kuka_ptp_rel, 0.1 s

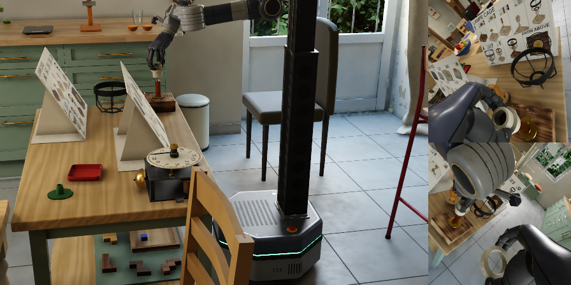R joints 63 91 -79 127 71 -72 47, 414 -159 1091, 0 0 -100, 94 34 0, 53, tips 15 11 124, 24 78 125, 6 79 125, -10 43 56, -22 42 50. L joints 7 83 -95 84 52 -105 121, 507 36 986, -1 0 -100, -70 -71 1, 32, tips 15 -22 124, 23 -69 125, 6 -69 124, -10 -43 55, -22 -42 51. Torso joints 636. Base. Camera 577 2427 1576, -12 -92 -36, -99 13 1

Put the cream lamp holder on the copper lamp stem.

R: GRIP(37.9)
L: PTP_REL {A1 -0.01, A2 -0.32, A3 -0.21, A4 -0.09, A5 -0.27, A6 0.22, A7 0.11}
L: GRIP(17.3)
L: SET_thumb({thumb_x -0.1, thumb_y 0.0, thumb_z 1.0})
